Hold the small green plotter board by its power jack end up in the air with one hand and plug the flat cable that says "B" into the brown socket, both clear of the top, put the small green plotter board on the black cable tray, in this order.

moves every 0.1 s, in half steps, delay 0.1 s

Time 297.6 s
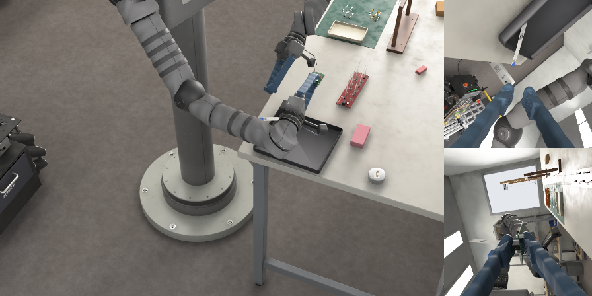C547 R561809605546490588505600509011e467819601 L529834620452544424536430438014e596775737

L482538476479518495500
L485526484484512498500
L490514493
L496506496497502500500
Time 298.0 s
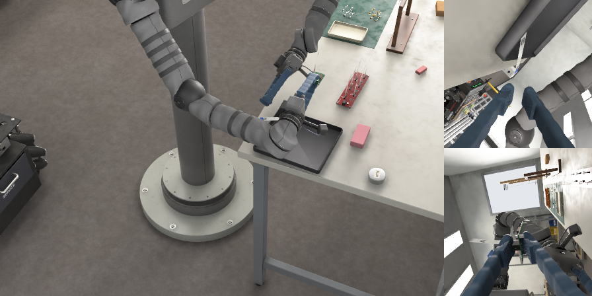C547 R561809605546490588505600509011e467819601 L525842615443533424526420446014e596772723

hold
hold
hold
L501504496
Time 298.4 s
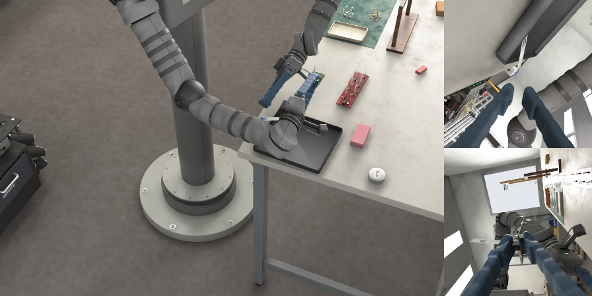C547 R561809605546490588505600509011e467819601 L524843615442532425526420446014e595773722

L502510490500500497500
L503520480
L505528473499500496500
L503530469500500497500
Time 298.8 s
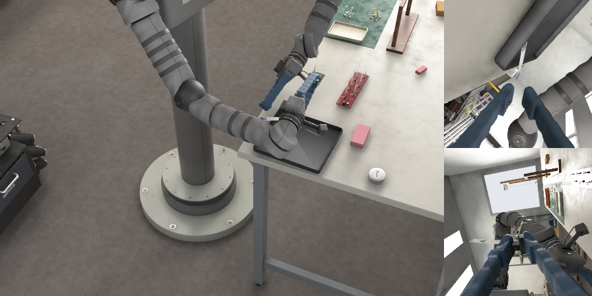C547 R561809605546490588505600509011e467819601 L525845613443532425525419446014e595773721

L503528469500500497500
L505520470
L505514473
L503506480
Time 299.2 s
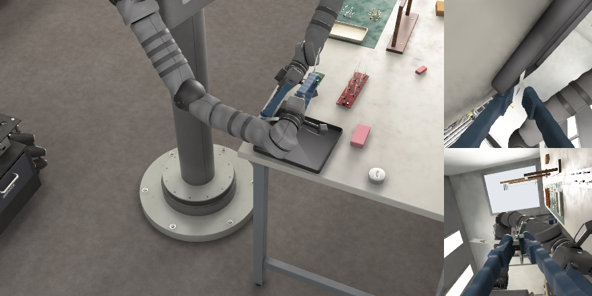C547 R561809605546490588505600509011e467819601 L525849607443533425524419446014e593775714

L503504486
L502502493
hold
hold
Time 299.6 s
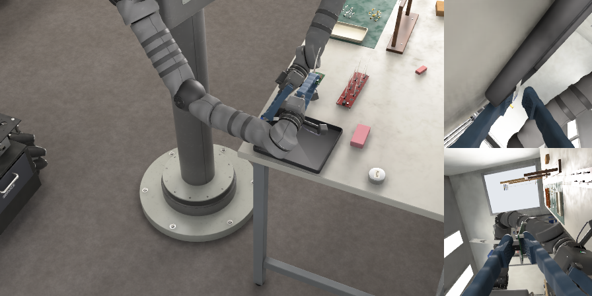C547 R561809605546490588505600509011e467819601 L526850605443533425524419446014e592775712

L500500500500500500486
hold
hold
hold
hold
